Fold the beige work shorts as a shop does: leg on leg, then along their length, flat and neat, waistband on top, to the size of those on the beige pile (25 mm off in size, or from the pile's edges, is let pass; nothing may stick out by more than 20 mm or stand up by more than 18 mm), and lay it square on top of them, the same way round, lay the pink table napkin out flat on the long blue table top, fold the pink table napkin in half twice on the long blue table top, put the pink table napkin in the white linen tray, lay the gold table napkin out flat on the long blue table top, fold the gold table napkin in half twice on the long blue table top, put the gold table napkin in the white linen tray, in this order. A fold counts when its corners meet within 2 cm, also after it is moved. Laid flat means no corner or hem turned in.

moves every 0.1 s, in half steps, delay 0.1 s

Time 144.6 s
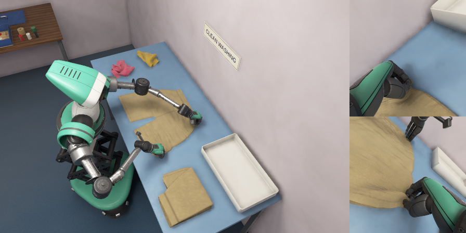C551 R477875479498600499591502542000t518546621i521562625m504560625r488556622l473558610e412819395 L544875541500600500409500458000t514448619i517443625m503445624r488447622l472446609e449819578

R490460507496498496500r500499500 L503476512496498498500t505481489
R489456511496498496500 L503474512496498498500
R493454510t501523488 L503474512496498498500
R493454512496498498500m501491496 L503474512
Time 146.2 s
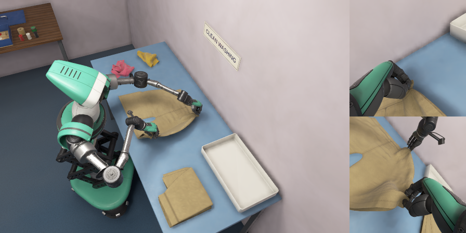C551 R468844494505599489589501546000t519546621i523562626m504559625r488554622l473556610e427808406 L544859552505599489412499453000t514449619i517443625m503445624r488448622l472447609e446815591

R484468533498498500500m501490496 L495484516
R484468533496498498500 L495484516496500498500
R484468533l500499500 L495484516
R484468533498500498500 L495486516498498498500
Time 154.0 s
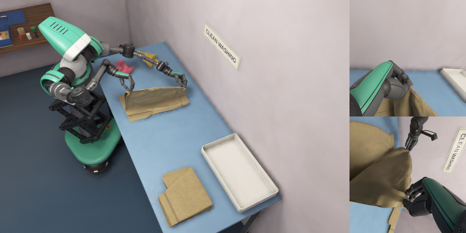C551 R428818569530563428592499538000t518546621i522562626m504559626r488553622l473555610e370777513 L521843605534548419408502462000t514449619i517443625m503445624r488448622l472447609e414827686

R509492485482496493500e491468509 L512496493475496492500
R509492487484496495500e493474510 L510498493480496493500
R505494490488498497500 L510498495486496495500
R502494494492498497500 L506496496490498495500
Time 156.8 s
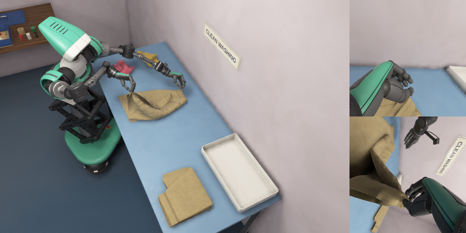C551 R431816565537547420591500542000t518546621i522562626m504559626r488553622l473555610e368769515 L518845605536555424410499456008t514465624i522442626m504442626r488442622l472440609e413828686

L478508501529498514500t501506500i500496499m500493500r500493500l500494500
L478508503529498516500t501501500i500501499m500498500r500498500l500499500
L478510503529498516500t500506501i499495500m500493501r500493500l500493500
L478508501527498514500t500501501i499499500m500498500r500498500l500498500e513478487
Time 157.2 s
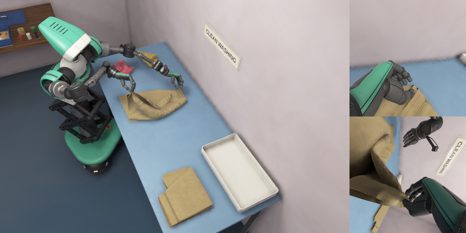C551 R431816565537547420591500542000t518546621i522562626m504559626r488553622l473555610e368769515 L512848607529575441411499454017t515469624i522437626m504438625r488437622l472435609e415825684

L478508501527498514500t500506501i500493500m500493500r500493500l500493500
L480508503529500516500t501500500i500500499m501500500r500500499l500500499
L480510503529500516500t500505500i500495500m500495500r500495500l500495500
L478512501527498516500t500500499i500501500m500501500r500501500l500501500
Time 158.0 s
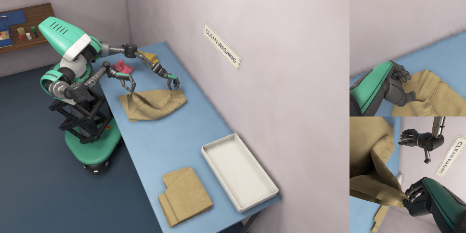C551 R431816565537547420591500542000t518546621i522562626m504559626r488553622l473555610e368770515 L503853609512597477412499452032t515477624i521430625m504430625r488430621l473427609e420819675

L482512501527498514500t500506500i500494500m500494500r500494500l500494500
L482510501523498513500t500501500i500499500m500499500r500499500l500499500
L486506503519498509500t500506500i500495500m500494500r500494500l500494500
L490504501514500507500t500505500i500495500m500495500r500495500l500495500
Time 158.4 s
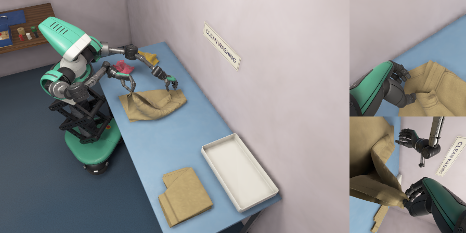C551 R431816565537547420591500542000t518546621i522562626m504559626r488553622l473555610e368770515 L499856610503600495413500450040t515481624i521425626m504426625r487425621l472423609e422817668

L494504500
L498502500502500502500i500498500
hold
hold
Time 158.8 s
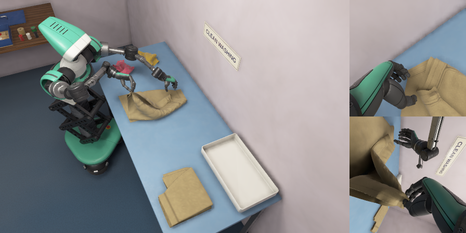C551 R431816565537547420591500542000t518546621i522562626m504559626r488553622l473555610e368770515 L498857611500600500413500450050t515485624i521421625m504421626r487420621l472418609e422816666

L498502496
L497504490t500501500i500499500m500499500r500499500l500499500
L495510484
L495514478500502500500t500502500i500498500m500499500r500498500l500499500
L492518474m500499500l500499500
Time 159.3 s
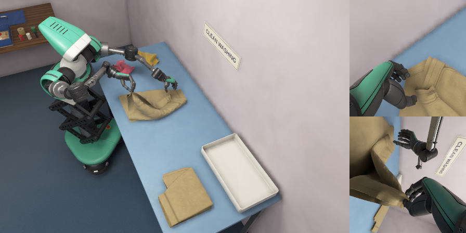C551 R431816565537547420591500542000t518546621i522562626m504559626r488553622l473555610e368770515 L497858609500600500413500450051t515486624i521420625m504420626r487420621l472417609e422817664

L492520472500502500500t500502500i500498500m500498500r500498500l500498500
L492522472500504500500
L492524474t500502500i500498500m500498500r500498500
L493526478i500499500
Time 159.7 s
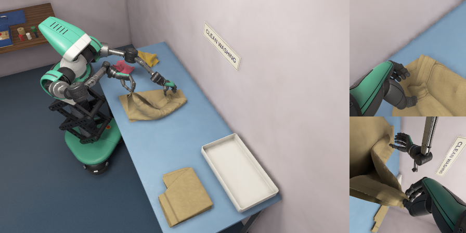C551 R431816565537547420591500542000t518546621i522562626m504559626r488553622l473555610e368770515 L496862603500600500412500452055t515488624i521418625m504418625r487418621l472415609e422819660

L495530482500502498500e499506488
L497530488
L497526492
L498520496
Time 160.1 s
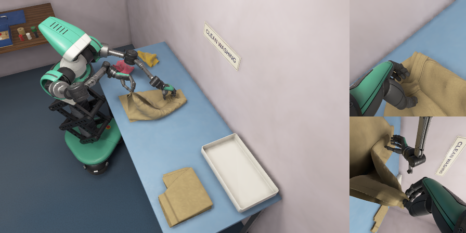C551 R431816565537547420591500542000t518546621i522562626m504559626r488553622l473555610e368769515 L495867600500600500412500453057t515489624i521417625m504417625r487417621l472415609e422820658

L498514498
hold
L500502500
hold
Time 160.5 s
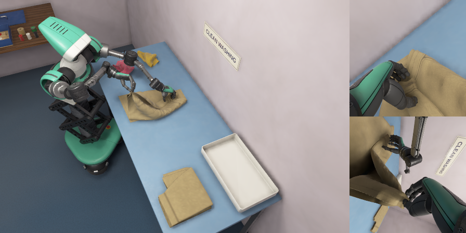C551 R431816565537547420591500542000t518546621i522562626m504559626r488553622l473555610e368770515 L495871599500600500412500453057t515489624i521417625m504417625r487417621l472415609e421822657

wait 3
L500500500
hold
L498502500
hold
L500502500
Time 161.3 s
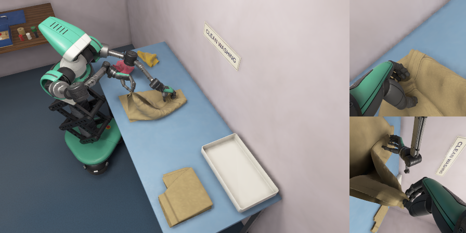C551 R431816565537547420591500542000t518546621i522562626m504559626r488553622l473555610e368769515 L495872599501600500412500453057t515489624i521417625m504417625r487417621l472415609e421822657

L500502500
hold
hold
L500502502
hold
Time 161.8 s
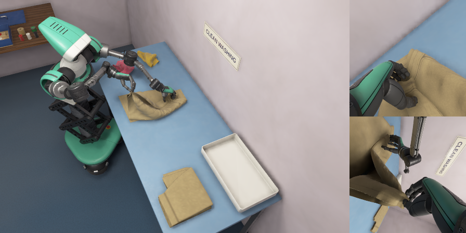C551 R431816565537547420591500542000t518546621i522562626m504559626r488553622l473555610e368769515 L495872599501600500412500453057t515489624i521417625m504417625r487417621l472415609e421822657

L500502500
hold
L498502500
hold
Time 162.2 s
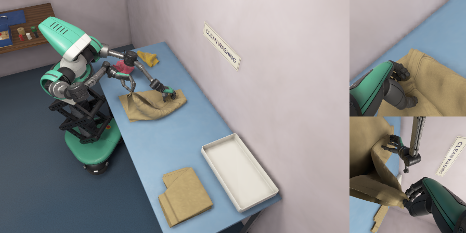C551 R431816565537547420591500542000t518546621i522562626m504559626r488553622l473555610e368769515 L495873599501600500412500453057t515489624i521417625m504417625r487417621l472415609e421822657

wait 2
L500500500
hold
L500502498500500502500
L500502498
L500502498
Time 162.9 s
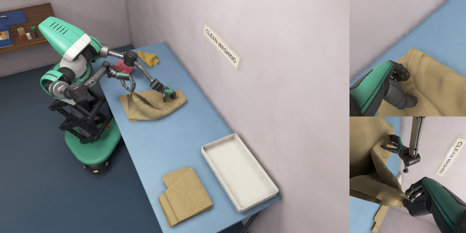C551 R431816565537547420591500542000t518546621i522562626m504559626r488553622l473555610e368769515 L495874599500600500412500453057t515489624i521417625m504417625r487417621l472415609e421823656

L500502498
hold
Lt501500500
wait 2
Lt500497500i500501500m500501500r500505500l500505500
Lt501491500i500505500m500503500r500506500
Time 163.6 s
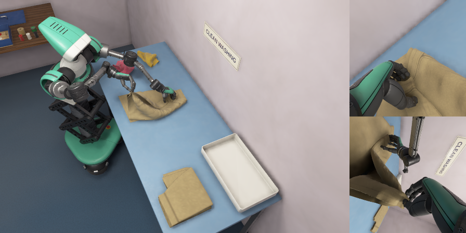C551 R431816565537547420591500542000t518546621i522562626m504559626r488553622l473555610e368769515 L495874599500600500412500453057t515489624i521417625m504417625r487417621l472415609e421823656

Lt501485498i500508499m500504499l500505500
Lt501485498i500508499m500505499r500504500l500503500
Lt500487498i500508499m500506499r500505500l500505500
Rt501524487 Lt500495500i500505500m500505500r500506500l500506500
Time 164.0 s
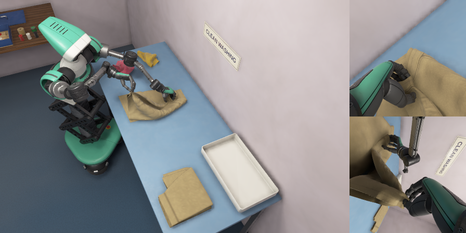C551 R431816565537547420591500542000t518546621i522562626m504559626r488553622l473555610e368769515 L495874599500600500412500453039t516477623i521424625m504421625r487423621l472421609e421823656

Lt500499500i500502500r500504500l500504500
Lt500505501i500499501m500501501r500500501l500499500
L498500500t499509501i500496500m500499500r500496500l500496500
Lt499509501i500496500m500498500r500496500l500495500
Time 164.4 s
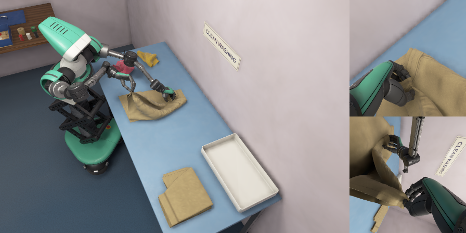C551 R431816565537547420591500542000t518546621i522562626m504559626r488553622l473555610e368769515 L495874599500600500412500453032t516473623i521428625m504425625r487428622l472426609e421823656

Lt500508501i500497500
Lt500506500
Lt500498500i500501500r500504500l501505500
Lt500491499i500503500m500501500r500505500
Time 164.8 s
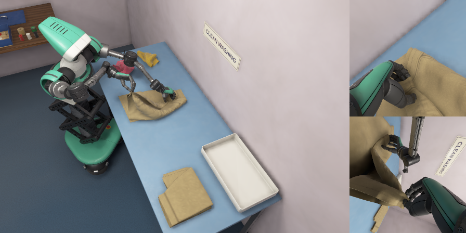C551 R431816565537547420591500542000t518546621i522562626m504559626r488553622l473555610e368769515 L495874599500600500412500453043t515482624i521424625m504424625r487424622l472421609e421823656

Lt501485498i500506499m500503499l500505500
Lt501483497i500508499m500504499
Lt502482495i500509498m500506499r500502500l500502500
Lt501489497i500507499m500505500r500503500l500503500
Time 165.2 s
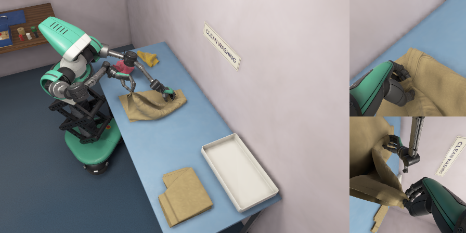C551 R431816565537547420591500542000t518546621i522562626m504559626r488553622l473555610e368769515 L495874599500600500412500453031t515473623i521428625m504425624r487428622l472426609e421823656

Lt501492498i500506499m500505500r500504500l500504500
Lt500498500i500503500r500504500l500504500
Lt500496500i499504500m500503500r500504500l500504500
Lt500497500r500503500l500504500
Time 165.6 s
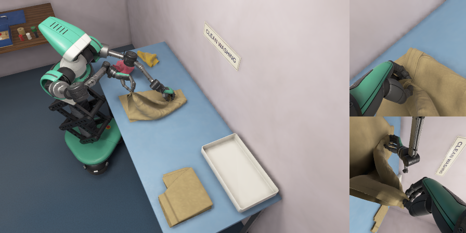C551 R431816565537547420591500542000t518546621i522562626m504559626r488553622l473555610e368769515 L495874599500600500412500453013t516461620i521435624m504432624r487432622l472430610e421823656

L498500498t500493498i500506499m500504500r500503500
Lr500503500l501503500
Lt501490496i500507498m500504499l501503500
Lt501492497m500503499r500502500l500503500
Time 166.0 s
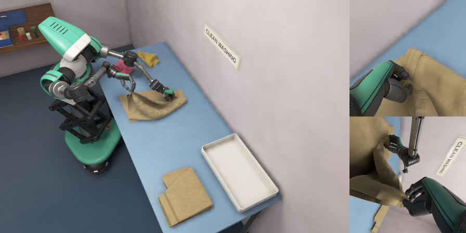C551 R431816565537547420591500542000t518546621i522562626m504559626r488553622l473555610e368769515 L494874598500600500412500453006t516459621i521439624m504436624r487437622l472434610e421823656

Lt502485494i499509497m500505499r500502500
Lt502484493i500510497l500502500
Lt503480491i500513496m500506499r500502500
Lt503480490i499514495m500506498r500502500l500503500
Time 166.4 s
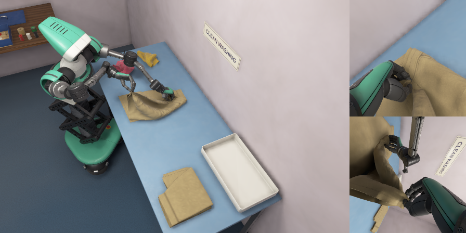C551 R431816565537547420591500542000t518546621i522562626m504559626r488553622l473555610e368769515 L494874598500600500412500453002t516456620i521439624m504439624r487439622l472436610e421823656

Lt503479490i499516495m500507498r500503500
Lt503479489l500503499
L498500500t503478489i499517494r500502500l500503499
Lt503477488i499518493m501508497r500502500l500503500
hold
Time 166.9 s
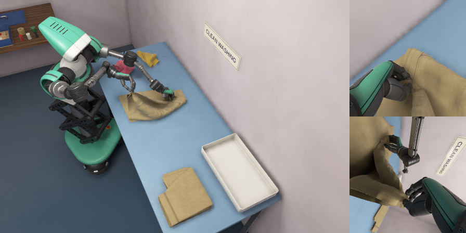C551 R431816565537547420591500542000t518546621i522562626m504559626r488553622l473555610e368769515 L494874598500600500412500453000t516455621i521439625m504440624r487442622l472440609e421823656

Lr500502500l500502500
hold
Li498519493
Ll500501500
Lt503476488
Lt503476487m500508496r500501500
Lm500509496l500502500
Lt503476487i499520492
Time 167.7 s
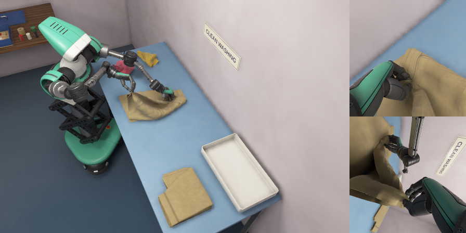C551 R431816565537547420591500542000t518546621i522562626m504559626r488553622l473555610e368769515 L494874598500600500412500453000t516455621i521439625m504441625r487445622l472442609e421823656

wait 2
L500496500498500498500
R502500500 L502488502494500494500
R502500502 L506480506488500493500
R502500504 L511472509483502491500
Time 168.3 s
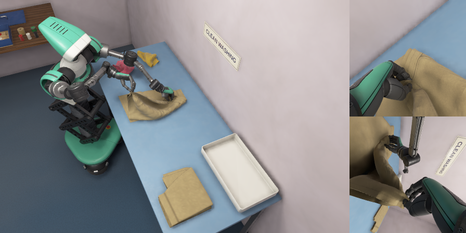C551 R431816565537547420591500542000t518546621i522562626m504559626r488553622l473555610e368770515 L494873598501600498412500453000t516455621i521439625m504441625r487446622l472443610e421823657

R504500504 L515466509481502491500
R504500502 L517464511481502491500
R504502502 L519462511481502491500
L521464511483500489500
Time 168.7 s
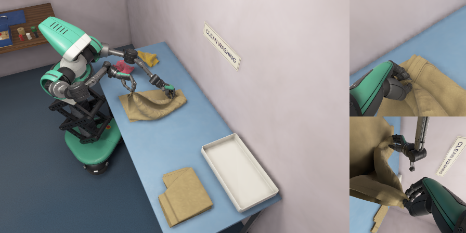C551 R432816565537547420591500542000t518546621i522562626m504559626r488553622l473555610e369770515 L498867600507599485411500455000t516455621i521439625m504441625r487446622l473444609e421823665

R502502502 L517470509481500489500
L512480507479502489500
R502500502 L512484507475502490500
R502500502 L510484507475500488500
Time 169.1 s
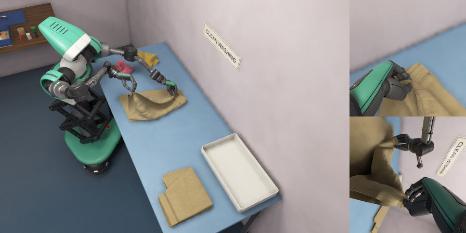C551 R432816566537547420591500542000t518546621i522562626m504559626r488553622l473555610e369770516 L501861601514595472411500455000t516455621i521439625m504441625r487446622l473444609e420823671

L510484505475500488500e488504537
R502500500 L512484505475502488500
R502500500 L514484505475502488500
L514486503475500488500
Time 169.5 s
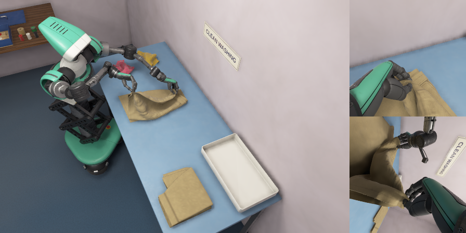C551 R433817566537547420591500542000t518546621i522562626m504559626r488553622l473555610e369770516 L504857601522587455410500456000t516455621i521439625m504441625r487446622l472444609e417824679

R500502500 L516486503475500488500
R502502500 L518484503475500488500
L518484501475502488500
R502500500 L518484503475502488500
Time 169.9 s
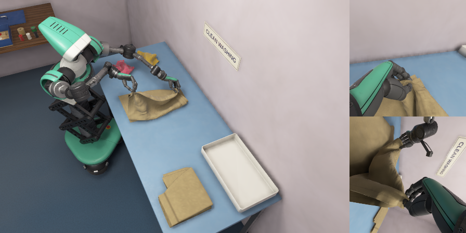C551 R434817566537547420591500542000t518546621i522562626m504559626r488553622l473555610e370770516 L508854601529575441410500456000t516455621i521439625m504441625r487446622l472444609e415827683

L518484503475500488500
R502500500 L520482501475500488500
R502502500 L522484501475502488500
R502502500 L522484501475502488500
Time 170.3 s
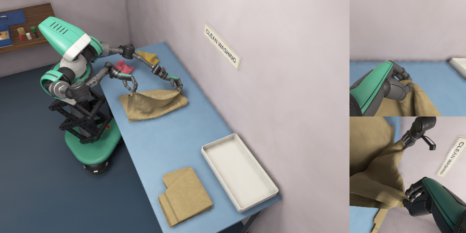C551 R434817566537547420591500542000t518546621i522562626m504559626r488553622l473555610e370770516 L512850601534560428410500457000t516455621i521439625m504441625r487446622l472444609e413829685

L522486501475500488500
R502500500 L524484500477500487500
L522486499479500489500
R502502500 L518486499479500489500
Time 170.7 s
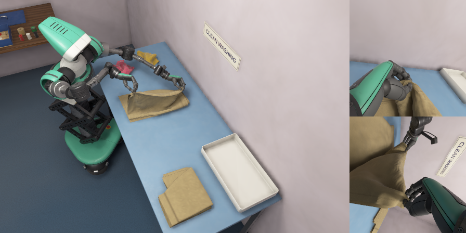C551 R435818566537547420591500542000t518546621i522562626m504559626r488553622l473555610e370771516 L518846601538544418409500458000t516455621i521439625m504441625r487446622l472444609e412832684

L514490501484500493500
L510492501490500495500
hold
hold
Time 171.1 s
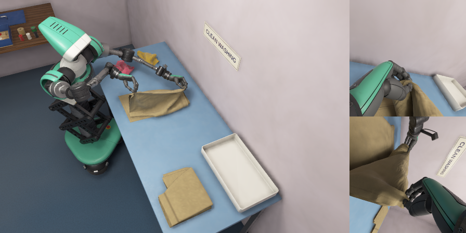C551 R435818566537547420591500542000t518546621i522562627m504559626r488553622l473555610e370771517 L521843600540532414409500458000t516455621i521439625m504441625r487446622l472444609e412835682

hold
hold
hold
hold
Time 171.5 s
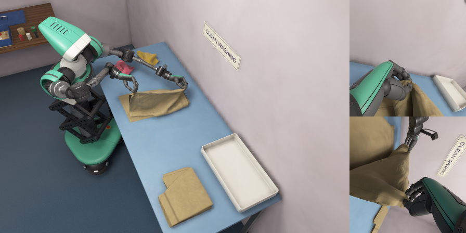C551 R435818566537547420591500542000t518546621i522562627m504559626r488553622l473555610e370771517 L521843600540531414409500458000t516455621i521439625m504441625r487446622l472444609e412835682

hold
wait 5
R502496496 L500498500
R503494492 L502498498
R505492486 L502496496
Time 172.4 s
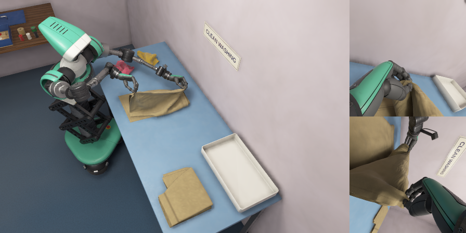C551 R435818565537547420591500542000t518546621i522562627m504559626r488553622l473555610e370771516 L521843600540531414409500458000t516455621i521439625m504441625r487446622l472444609e412835682

R507490482 L502496494
R511486477 L502496494
R512484475 L504496494
R512484475 L504496494
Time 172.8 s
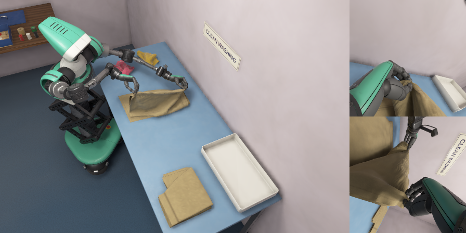C551 R437816561537547420591500542000t518546621i522562627m504559626r488553622l473555610e368770514 L522843599540531414409500458000t516455621i521439625m504441625r487446622l472444609e412835681

R512484475 L503496492498500500500
R511486477 L504496494e506492496
R509488479 L502496496
R507490484 L502496498
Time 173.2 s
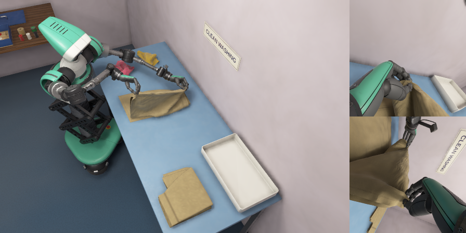C551 R440813556537547420591500542000t518546621i522562627m504559626r488553622l473555610e365770510 L523842597540530414409500458000t516455621i521439625m504441625r487446622l472444609e413834679

R505494490 Lt503475487
R502496494
L500498500
L500498500r500501500
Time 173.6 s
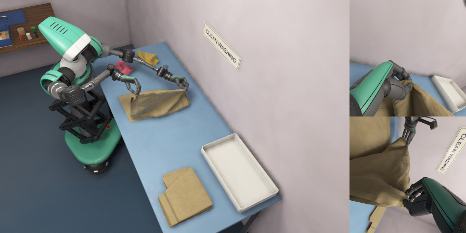C551 R441812554537547420591500542000t518546621i522562627m504559626r488553622l473555610e363770509 L523842597540530414409500458000t516455621i521439626m504441625r487446622l472444609e413833679

hold
Li499521492m501509496
Ll500501500
hold
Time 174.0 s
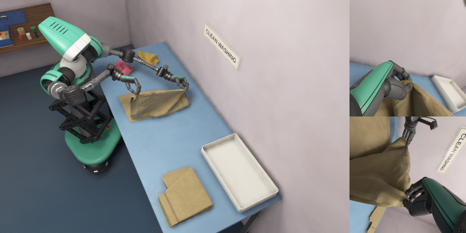C551 R441812554537547420591500542000t518546621i522563627m504559626r488553622l473555610e363770509 L523842597540530414409500458000t516455622i521439626m504441625r487446622l472444609e413833679

hold
hold
Lt503474486
hold
